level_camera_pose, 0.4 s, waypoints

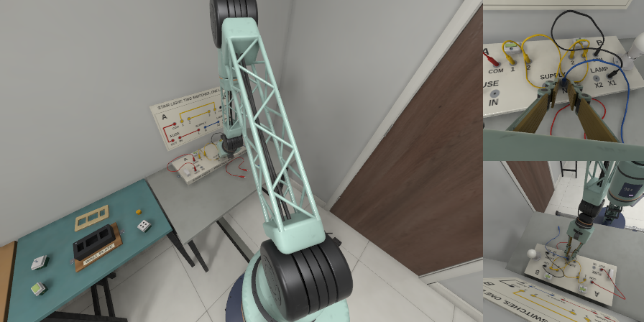R -129 763 862, -25 78 57, 92 0 40, 25. Base. Camera 1631, 0 69 72, 100 0 0
R468691466475578557592500540025 B500500500

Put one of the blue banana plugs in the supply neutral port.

R469688464475578557592500540026 B500501500
